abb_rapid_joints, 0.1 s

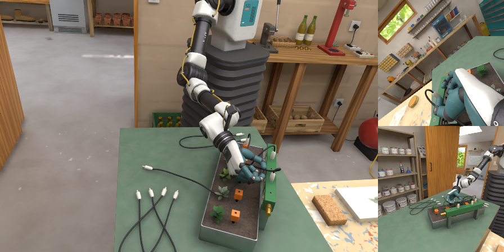R joints 23 29 69 52 -20 57, 659 -435 153, 77 58 -26, 59 -81 -5, 12, tips 17 27 106, 17 66 108, 7 43 74, -10 40 67, -21 39 60. Torso joints 436. Base. Camera 1024 -1020 701, -66 52 -54, 57 82 9
MoveAbsJ [23.4,29.0,69.2,51.6,-20.3,57.3], vmax, fine, tool0;
g_MoveTo 12.5;
Set_thumb [16.6,26.9,106.2];
Set_index [17.4,65.6,107.5];
Set_middle [6.6,43.2,74.4];
Set_ring [-9.6,40.4,66.5];
Set_little [-21.0,38.7,59.8];
Set_torso [435.7];
Set_base [0.0,0.0,0.0];

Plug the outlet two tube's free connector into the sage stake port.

MoveAbsJ [21.3,33.5,73.7,44.7,-27.3,63.6], vmax, fine, tool0;
g_MoveTo 11.2;
Set_thumb [17.7,28.6,106.1];
Set_index [17.2,65.6,107.3];
Set_middle [6.6,43.3,74.6];
Set_ring [-9.7,40.4,66.5];
Set_little [-20.7,38.6,59.8];
Set_base [0.1,0.0,0.0];
